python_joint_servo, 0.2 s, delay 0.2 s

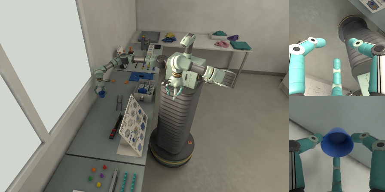R joints 69 79 -82 63 -116 90 105, 397 -682 117, 2 -3 -100, 83 55 0, 64, tips 0 -40 146, 35 20 146, -34 19 146. L joints 122 25 -89 94 -105 127 -62, 441 92 466, 0 0 -100, 0 -100 0, 54, tips 0 35 146, 30 -17 146, -30 -17 146. Torso joints 445. Base. Camera 1271 402 1143, -65 -43 -63, -56 83 2
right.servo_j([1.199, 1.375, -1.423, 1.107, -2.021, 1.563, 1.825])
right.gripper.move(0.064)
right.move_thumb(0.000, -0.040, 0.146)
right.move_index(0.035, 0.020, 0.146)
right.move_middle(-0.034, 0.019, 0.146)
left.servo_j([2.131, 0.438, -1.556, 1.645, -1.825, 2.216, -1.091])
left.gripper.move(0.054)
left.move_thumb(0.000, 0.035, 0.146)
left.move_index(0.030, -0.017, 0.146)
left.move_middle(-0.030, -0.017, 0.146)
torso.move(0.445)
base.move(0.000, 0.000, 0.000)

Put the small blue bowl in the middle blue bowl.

right.servo_j([1.292, 1.423, -1.410, 1.471, -2.156, 1.721, 1.775])
right.gripper.move(0.049)
right.move_thumb(0.000, -0.033, 0.145)
right.move_index(0.024, 0.014, 0.143)
right.move_middle(-0.025, 0.014, 0.144)
left.servo_j([2.131, 0.439, -1.556, 1.646, -1.825, 2.216, -1.091])
